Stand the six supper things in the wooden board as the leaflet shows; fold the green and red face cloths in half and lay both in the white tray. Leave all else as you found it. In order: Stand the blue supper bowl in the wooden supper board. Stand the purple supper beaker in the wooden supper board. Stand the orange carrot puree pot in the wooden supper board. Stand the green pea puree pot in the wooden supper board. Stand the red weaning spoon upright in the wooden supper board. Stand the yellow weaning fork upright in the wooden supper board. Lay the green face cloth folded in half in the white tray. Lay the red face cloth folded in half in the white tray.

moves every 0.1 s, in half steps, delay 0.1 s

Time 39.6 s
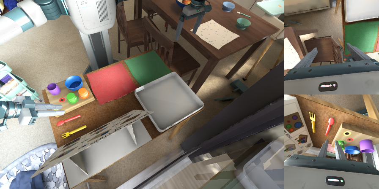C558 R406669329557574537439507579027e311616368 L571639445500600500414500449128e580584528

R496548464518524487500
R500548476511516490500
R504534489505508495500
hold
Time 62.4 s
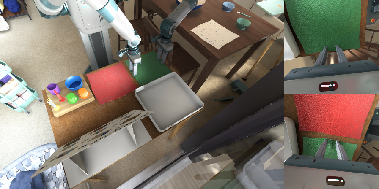C558 R491687410500600500451500587037e442551397 L539687437500600500451500587037e583600507

R498504500500500500490 L498502500500500502490
R498504500500500500490 L498502500500500502490
R496504501500500500495 L498502500500500500496
hold
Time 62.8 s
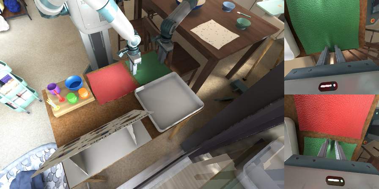C558 R491687410500600500451500587028e442551397 L539687437500600500451500587027e583600507

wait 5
R498498500500500500500 L498498500
hold
hold
R498500500
hold
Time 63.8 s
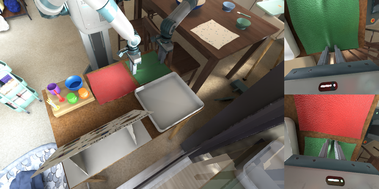C558 R491687410500600501451500587023e442550397 L539687437500600500451500587024e583600507

R498500500500500500490 L498500500500500500490
R498500500500500500490 L498500500500500500490
R498500500500500500497 L498500500500500500495
hold
R496500501500500500494 L498500500500500500495
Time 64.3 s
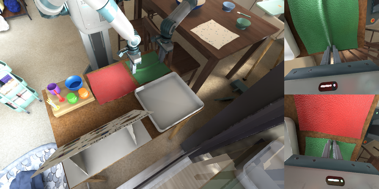C558 R491687410500600501451500587011e442550397 L539687437500600500451500587011e583600507

R496500501500500500494 L498500500500500500495
hold
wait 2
R498500500500500500490 L498498500500500500490
hold
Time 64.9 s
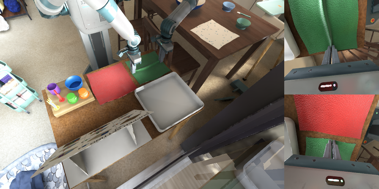C558 R491687410501600501451500587004e442550397 L539687437500600500451500587005e583600507

hold
hold
hold
R496474501498498500500 L500474500500498498500
R496448499 L500448500498498498500
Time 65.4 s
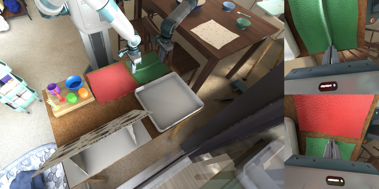C558 R491687410500600501451499587004e442550396 L539687437500600500451499587004e583600507

R496420499 L498420500
R496406501 L496406503
R496402501e451454500 L496402501
R496406501 L498408502
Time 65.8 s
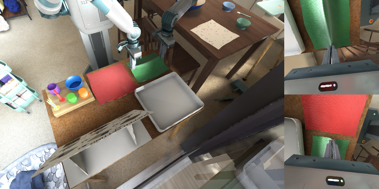C558 R491674410500600500451500587004e436544396 L539674437500600499451501587004e583596509

R498418502 L498418502e492460503
R498428498 L500428500
R502436489 L502434489
R506438475 L506436475
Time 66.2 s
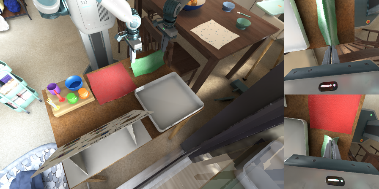C558 R491661409500600500451500587004e429537397 L540661437500600499451501587004e582589510

R511436456493498497500 L511436458495498497500
R516436439489498494500 L517436441491498493500
R523438419487498492500 L522438423487498492500
R529444406485498492500e482496491 L528444408486498490500e486468450
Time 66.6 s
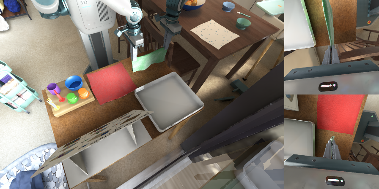C558 R493651402502600497450504587004e423535396 L542651430502600497450504587004e581584507

R531458394485498492500e492504487 L532456398484498490500e484472442
R533470389484498490500 L533468391484498490500
R535482391484498490500 L535480393484498488500
R538490395482498491500 L538490397482498489500
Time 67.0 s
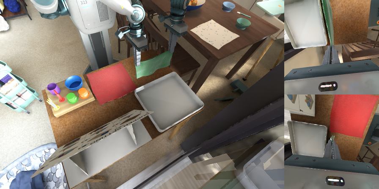C558 R499644385507599490450512585004e420535393 L547644413506599489449512585004e578580499

R540502396482500491500 L540502400482498489500
R544514400482500491500e530534485 L545514403482500489500e490512453
R547528405482500489500e536542486 L547528405482500489500
R550540407482500489500e542548485 L550542409484500488500
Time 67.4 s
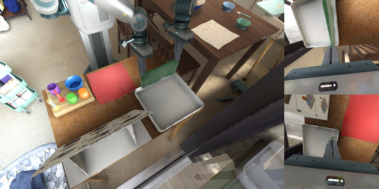C558 R506645368511598481450522584004e422539390 L554645396511597481450522584004e576580490

R549550413482500489500e543558479 L551552413484500490500
R547556417484500490500e537572466 L549556417482500491500
R546556422484500490500e529584453 L546558422482500489500
R544554424484500488500e520588448 L544556424482500489500
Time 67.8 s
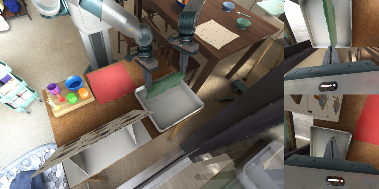C558 R515653353516595473451532581004e428548386 L563653382516595473451531581004e575584482

R542550424482500489500e516592447 L543550426482500489500
R541546426482500489500e512594451 L541546428484500488500
R541544428482500489500e513598453 L541544430484500488500
R539546431484500488500e511602458 L541546430484500490500
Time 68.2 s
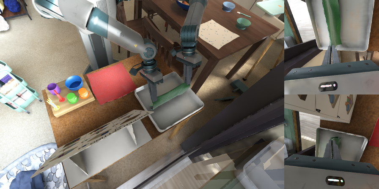C558 R522662341521591465453541578004e431562378 L570662369521591465453541578004e574590476

R538548435484500488500e512604462 L538550435482500491500
R536552437484500490500e515606469 L537554439482500491500
R533554442489500492500e519600479 L533554444
R530554447 L532554448
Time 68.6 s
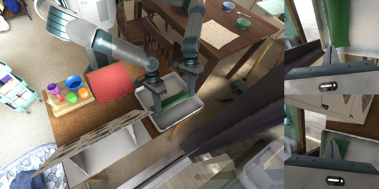C558 R528669331525588458455548575004e432578371 L576669359525588458455548575004e573597471

R527552453 L527552453
R522546460 L522548460497500496500
R517538469 L517538469
R513528478 L514528475
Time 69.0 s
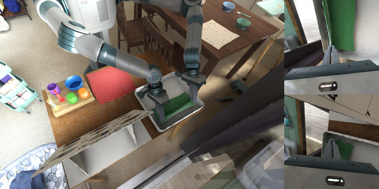C558 R533678322526586457456551574004e436591370 L581678351526586456455551574004e570603464

R506516487 L508516487
hold
hold
R498500500
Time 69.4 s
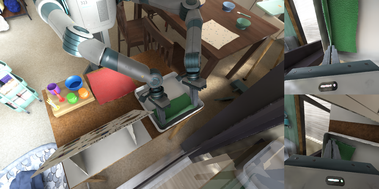C558 R535682319527586456456551574004e438596371 L583682348527586456456552573004e568606461

hold
hold
R496498501498500500518 L498500500500500500518
R496498501
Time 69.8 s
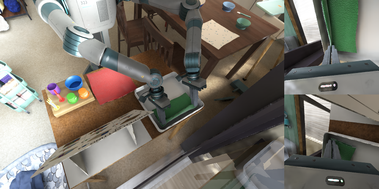C558 R535682319527586456456551574004e439596371 L583682348527586456456552573004e568606461

L498498500
hold
R495488509 L493486507
R489468520 L487464518
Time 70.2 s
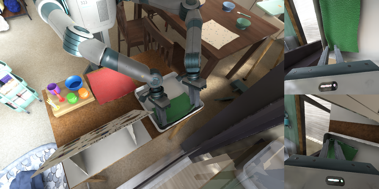C558 R535682319526586455456552573022e439596371 L583682348527586456456552573022e568606461

R478446538 L477440532
R465428556e461438486 L463422545502500502500e517450532
R451428571e450432482 L440430554507500503500
R440438577502502502500e446436482 L410452559511502506500
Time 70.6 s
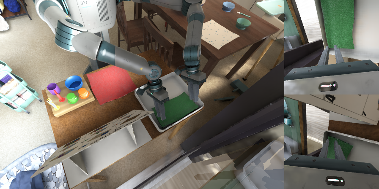C558 R531674325526585455456552573022e435588370 L579673353526586456456552573022e571602466

R421460578507502503500e440440481 L387480563516502510500
R401482575511502506500e431448477 L373498565520500511500
R380502572518500509500e412480460 L367506566520500513528
R367514568520500513500e390542435 L363508567522500513500
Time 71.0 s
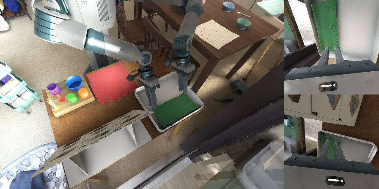C558 R518668338525587457456549575022e424577366 L561670363522590463454543578022e572595469

R363522565522500513528e378586425 L363508567522502513500
R360524559522502513500e379612429 L363510565522502513500
R359522557520502513500e383614442 L363510565520500513500
R360522559520502513500e389614455 L361508567520500513500
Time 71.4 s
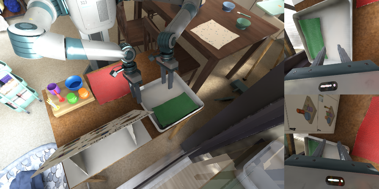C558 R496671349519593468453537580050e405585356 L540671374516595473452531582050e570592466

R360522559520500513500e393614467 L363508569522500513500
R360524559522500513500e395612477 L363508567522502513500
R360524559522502513500e396612486 L363508567522502513500
R360524561521502515500e400610494 L363510567520502513500
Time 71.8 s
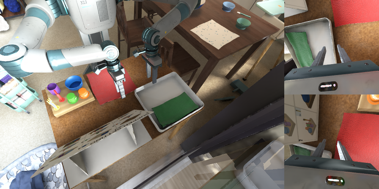C558 R474674358513597479451525584050e386603349 L517673385509598484450518585050e566590460

R360524561521502515500e405610503 L365514567520500511500
R360524561521500515500e407606511 L367522566518500511500
R364524561521500515500e408602517 L375532563516500510500
R370526558520500513500e409588523 L386544557513500508500
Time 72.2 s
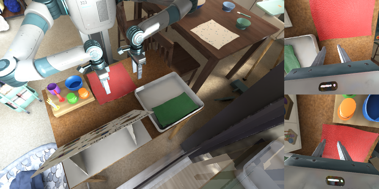C558 R454678367507599488450514586050e369620349 L498675394504600494450508586050e560591451

R394532548516500512500e425572522 L410552545
R428540532511500508500 L442554530
R461542521 L468546517503500504500
R484532511 L489534508
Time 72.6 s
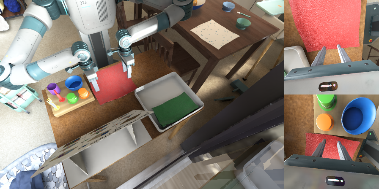C558 R436683375502600498450503586050e356632352 L482683402501600499450501586050e553595443

R495520505 L497520505
hold
hold
hold
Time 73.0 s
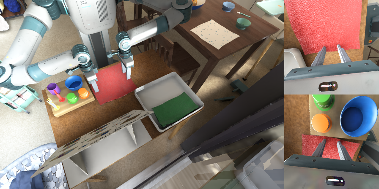C558 R434687376501600499450501587050e354635353 L481687402500600500450500586050e553599442

R498504502500500502490 L500504502500502500490
R498504502500500502490 L500504502500500500490
R500504500500502500496 L500504502500500500496
hold
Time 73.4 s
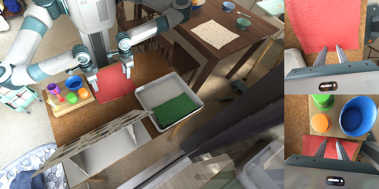C558 R434687376500600499450501586037e354635353 L480687403500600500450500587040e553599442

R500504500
hold
R500504500500500500490 L500504502500500500490
R500504500500500500490 L500504502500500500490
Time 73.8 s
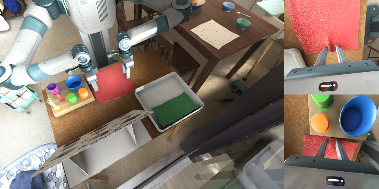C558 R434687376500600500450501587028e354635353 L480687403500600500450500587028e553599442

R500504500500500500496 L502504502500500500496
hold
hold
hold
R500504500498500500490 L502504500500500498490
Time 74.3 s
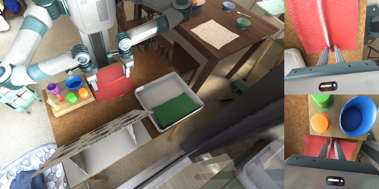C558 R434687376501600500450501587025e354635353 L480687403500600500450500587024e553599442

R500504500498500500490 L502504500500500498490
R498504500500500500495 L502504500500500500495
hold
hold
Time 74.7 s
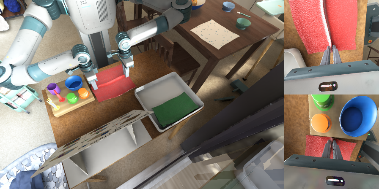C558 R434687376501600499450501587011e354635353 L480687403500600500450500586011e552599442

hold
R500504502498500502494 L502504502500500498494
R500504502498500502494 L502504502500500498494
hold
